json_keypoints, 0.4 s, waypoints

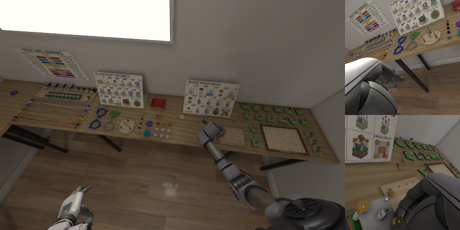R 404 -488 104, 1 1 -100, -5 -100 -1, 9, tips 14 35 124, 22 61 125, 5 58 125, -11 40 59, -27 38 54. L 369 320 271, 0 0 -100, -100 0 0, 96, tips 15 12 123, 26 -105 124, 5 -106 125, -16 -106 122, -40 -102 103. Base. Head -28 58. Camera 221 -32 961, 47 -25 -85, -47 -88 0
{"right": {"points": [402.9, -488.5, 224.0, 405.1, -473.3, 104.1, 403.5, -502.4, 104.0], "thumb": [14.1, 35.4, 124.0], "index": [21.7, 61.2, 125.5], "middle": [5.0, 57.9, 124.8], "ring": [-11.5, 40.1, 59.1], "little": [-27.1, 37.5, 54.5]}, "left": {"points": [369.0, 319.7, 391.2, 311.1, 319.9, 271.1, 427.1, 319.9, 271.2], "thumb": [15.0, 12.0, 123.1], "index": [25.9, -105.4, 124.4], "middle": [5.0, -106.2, 125.3], "ring": [-16.1, -106.3, 121.7], "little": [-39.7, -102.0, 103.2]}, "base": [0.0, 0.0, 0.000], "head": [-0.488, 1.013]}

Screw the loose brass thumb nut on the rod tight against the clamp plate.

{"right": {"points": [405.3, -489.2, 223.6, 413.2, -483.6, 103.6, 397.3, -495.8, 103.7], "thumb": [16.2, 47.3, 120.1], "index": [21.2, 54.7, 123.5], "middle": [5.0, 52.5, 122.7], "ring": [-11.4, 41.0, 57.1], "little": [-27.2, 38.9, 51.5]}, "left": {"points": [369.3, 319.6, 390.9, 311.3, 319.6, 270.9, 427.3, 319.6, 270.9]}}
